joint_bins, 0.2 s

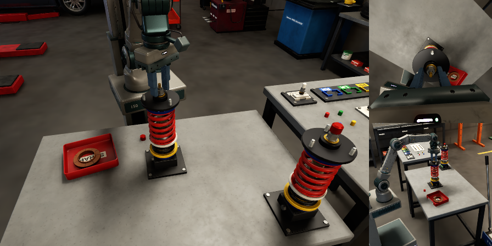R joints -3 25 -16 71 7 86 142, 597 -74 297, 0 0 -100, 43 -90 0, 34. Torso joints 372. Base. Camera 1134 -257 618, -71 34 -62, 43 90 0

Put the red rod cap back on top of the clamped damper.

129 128 128 117 128 139 127 80 128 128 128 128
